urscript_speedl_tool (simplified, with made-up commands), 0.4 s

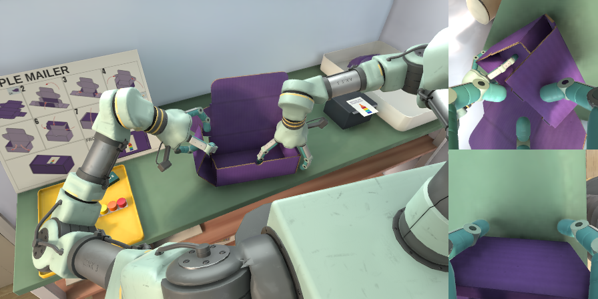R 194 645 590, 8 99 12, -28 14 -95, 115, tips 0 -55 147, 48 28 147, -76 41 141. L -42 524 527, 66 68 31, -71 70 -3, 44, tips 0 30 132, 26 -15 132, -26 -15 132. Base. Camera 665, 0 73 69, 100 0 0

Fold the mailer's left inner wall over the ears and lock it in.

right: speedl(in_tool([-0.002, 0.001, -0.001, 0.00, 0.00, 0.00]), a=5)
right: rq_move(79)
right: set_thumb([0.000, 0.000, 0.000])
right: set_index([0.000, 0.000, 0.000])
right: set_middle([0.053, -0.024, 0.009])
left: speedl(in_tool([-0.007, 0.081, -0.123, 0.01, 0.05, -0.05]), a=5)
left: rq_move(175)
left: set_thumb([0.000, 0.000, 0.000])
left: set_index([0.000, 0.000, 0.000])
left: set_middle([0.000, 0.000, 0.000])
set_base([0.000, 0.000, 0.000])
